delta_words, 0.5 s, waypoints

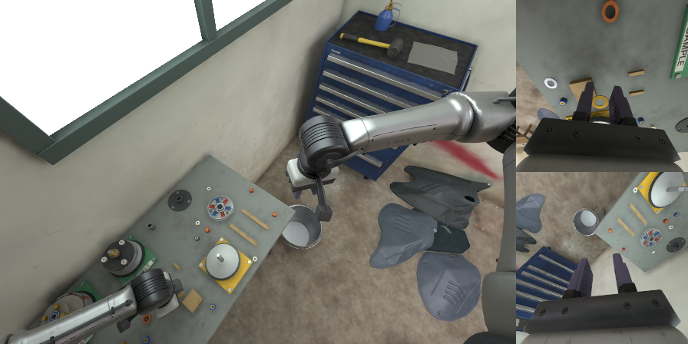R 113 477 244, -1 100 0, -97 -1 -25, 35. L -258 749 23, -6 100 -4, -51 0 86, 27. Base. Head -24 59. Camera 824, 0 85 52, 100 0 0

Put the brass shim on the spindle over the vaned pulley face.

R right 0 L right 108 up 80 away 76 ccw 30 close 2 B500500500
